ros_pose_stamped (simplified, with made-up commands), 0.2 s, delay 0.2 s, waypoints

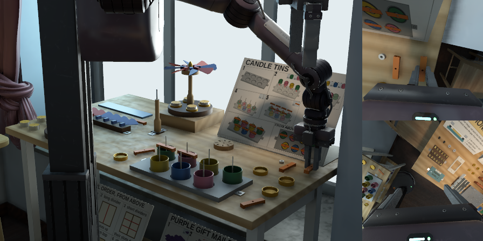R 393 -474 494, 0 0 -100, 0 -100 0, 110. L 573 167 29, 0 0 -100, 80 -60 0, 16. Base. Camera 215 -1367 665, -2 95 -31, 100 2 0
right_pose: {position: {x: 0.3930, y: -0.4739, z: 0.4940}, orientation: {x: -1.000, y: 0.000, z: 0.001, w: 0.001}}
right_gripper: {position: 0.1100}
left_pose: {position: {x: 0.5729, y: 0.1671, z: 0.0290}, orientation: {x: 0.893, y: 0.449, z: 0.000, w: 0.002}}
left_gripper: {position: 0.0157}
base: {forward: 0.0000, left: 0.0000, turn_left: 0.000}

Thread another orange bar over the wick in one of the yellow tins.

right_pose: {position: {x: 0.3928, y: -0.4730, z: 0.4944}, orientation: {x: -1.000, y: 0.000, z: 0.001, w: 0.001}}
left_pose: {position: {x: 0.5423, y: 0.1965, z: 0.0790}, orientation: {x: 0.943, y: 0.332, z: 0.001, w: 0.000}}
left_gripper: {position: 0.0117}
